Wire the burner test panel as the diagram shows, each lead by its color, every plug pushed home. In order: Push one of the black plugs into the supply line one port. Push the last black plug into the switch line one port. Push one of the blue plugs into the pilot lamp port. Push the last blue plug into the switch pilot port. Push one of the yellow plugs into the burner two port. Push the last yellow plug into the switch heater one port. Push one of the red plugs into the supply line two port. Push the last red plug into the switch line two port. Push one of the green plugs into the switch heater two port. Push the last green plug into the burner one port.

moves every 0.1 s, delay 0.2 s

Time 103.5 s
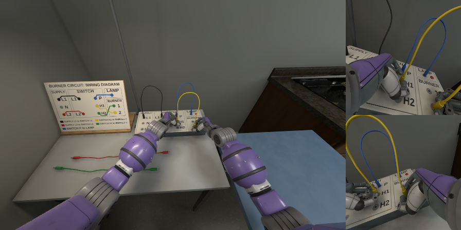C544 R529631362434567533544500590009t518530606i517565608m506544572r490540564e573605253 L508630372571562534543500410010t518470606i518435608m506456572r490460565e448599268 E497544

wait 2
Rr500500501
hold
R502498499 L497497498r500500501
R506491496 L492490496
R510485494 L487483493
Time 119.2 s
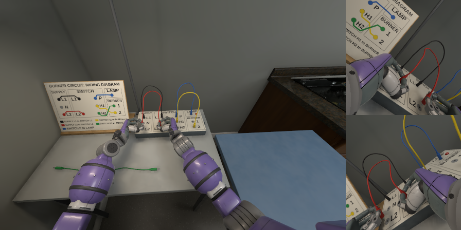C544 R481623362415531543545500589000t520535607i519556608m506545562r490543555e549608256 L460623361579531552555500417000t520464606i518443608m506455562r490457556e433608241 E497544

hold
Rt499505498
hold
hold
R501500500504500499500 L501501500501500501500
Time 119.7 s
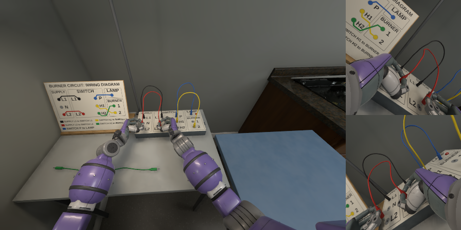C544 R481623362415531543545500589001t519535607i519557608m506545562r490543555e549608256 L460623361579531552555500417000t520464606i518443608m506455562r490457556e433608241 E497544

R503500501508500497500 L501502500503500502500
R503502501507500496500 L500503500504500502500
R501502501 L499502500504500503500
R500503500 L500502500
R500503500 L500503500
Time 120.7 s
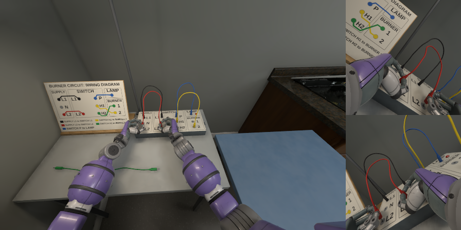C544 R482626362416531545545491589001t519535607i519557608m506545562r490543555e547608254 L460626361578531554555506417000t519465606i520444608m506455562r490457556e429606241 E497544

R503503497499500498500t499506497 L497503497499500502500t499494498i500506497
R504503496498500497500t499507496i502493496m500500501 L496502495498500503500t499492497i501507496
R504503496498501496500t499509495i502491495 L496502494497500503500t499491496i502509495
R503503497496501494500t499510495i502490494 L498503496496500506500t499490495i501510494
R502504498495501490500t499512494i501489493 L499504498494500509500t499488494i501511493
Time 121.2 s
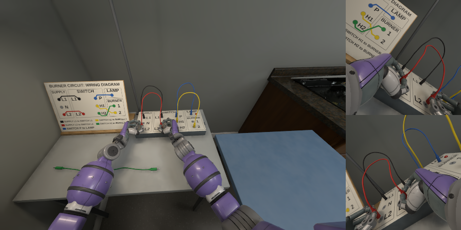C544 R483627361417533545545491589001t519535607i519557608m506545562r490543555e547608253 L459627360577534554555507417001t520465607i520444608m506455563r490457556e429607240 E497544

R501505499496501491500t500513493i502488492 L499504499495499507500t500487493i502513492
L499504499497499504500
R500502500499500499500i503487492
hold
hold
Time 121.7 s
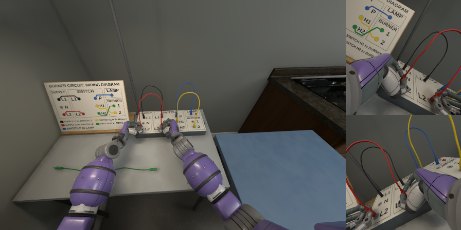C544 R484628361422545544545490589001t519535607i518557608m506545563r490543555e549608254 L458628359573545552555507417001t519465607i518443608m506455563r490457556e436609239 E497544

hold
hold
hold
hold
hold
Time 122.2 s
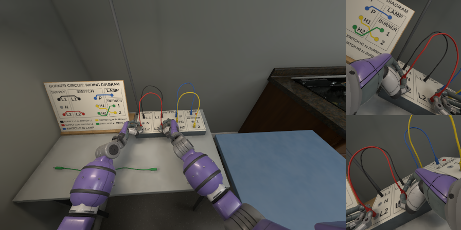C544 R484628361422545544545491589001t519535607i518557608m506545563r490543555e549608254 L458628359573545552555507417001t519465607i518443608m506455563r490457556e436609239 E497544

hold
R501501500497500495500t499515491i503485491 L500502500496500504500t500485491i504515490e503500502
R500501500494501490500t500518489i504483489e507496510 L500502500493500509500t500482489i504517488e504500504
R500501500494501488500i504483488 L500502500493499511500i504518488e503500504
R500502499495501489500 L500502500493499510500e500499504
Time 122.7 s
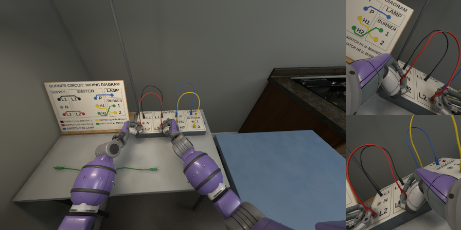C544 R484628361426552542545491589001t519535607i519557608m506545563r490543555e550607256 L459628359570552549554507416001t519465606i518443608m506455563r490457556e437609240 E497544

R500503498496501493500 L500503499495499506500
R500505498 L499505498
R500507498 L500507497e496500497
R500509498 L500509497e493499497
R499510498 L500510497499500501500e493499498
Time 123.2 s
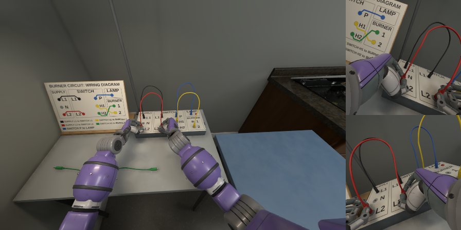C544 R484629361432561541545490589001t520535607i519557608m506545563r490543555e550607259 L458629359564561547555507417001t519465606i519443608m506455563r490457556e436608242 E497544

R499511497 L500511497e494500498
R500511497 L501513497498500501500
R500512497 L501513498497500502500
R500512498 L501513498497500502500
R500512498 L501510498497500502500
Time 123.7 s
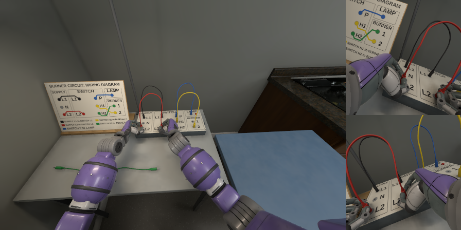C544 R483630361432561541545490589000t521537605i518558608m506545563r490543555e550607258 L458631359563562547555508417000t520464606i519442608m506455563r490457556e434608242 E497544

L501509497
R500508497
hold
Lt498483491i504519487
L501509497498500501500
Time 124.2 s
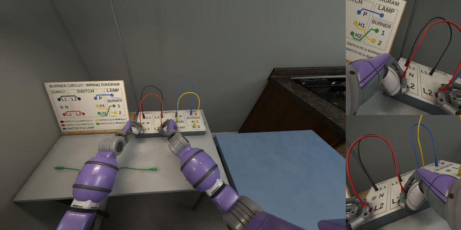C544 R483631361432561541545490589000t521537605i518558608m506545563r490543555e550607258 L459631359561564546555508417000t520464606i519442608m506455563r490457556e435608242 E497544

R500506498497501497500 L501508498496500504500
R499505499496501495500 L500506499495500506500
R499506499497500496500 L500507499496499504500
R500507498 L500509498
R500508498 L500510498498500500500
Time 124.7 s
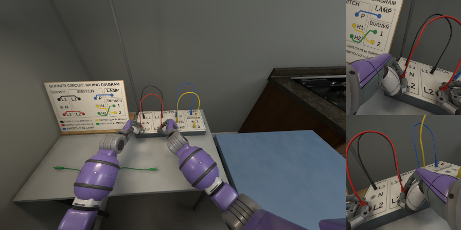C544 R483631361436566539544490589000t521537605i518558608m506545563r490543555e549606260 L458631359557569544555508417000t520464606i518442608m506455563r490457556e436608243 E497544

R500509498 L500511498
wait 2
Lt497484491i504519486
hold
R500507499 L500508498
R500503499 L500503498
R501500499 L500500498
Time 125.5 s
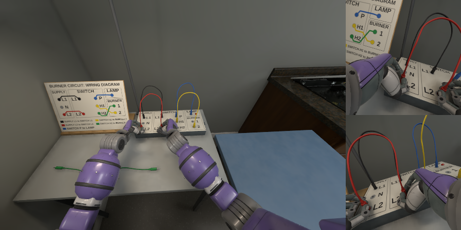C544 R483631361436566539544490589000t521537605i518558608m506545563r490543555e549606260 L458631359557569544555508417000t520464606i519443608m506455563r490457556e436608243 E497544

R501498499 L501498498
R500497499 L501497498
R500497499
hold
Rt500517489 L499499499
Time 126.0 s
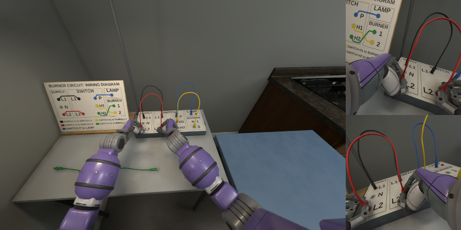C544 R484631360436567539544491589000t520537606i518558609m506545563r490543555e549606259 L459631358557570543555506417000t517464606i519443608m506455563r490457556e437608243 E497544

hold
hold
hold
R501502499t500509495i502490494 L498503499t500492496i502511493
R501505499t500500501i500499500 L498506499t501500500i500501500
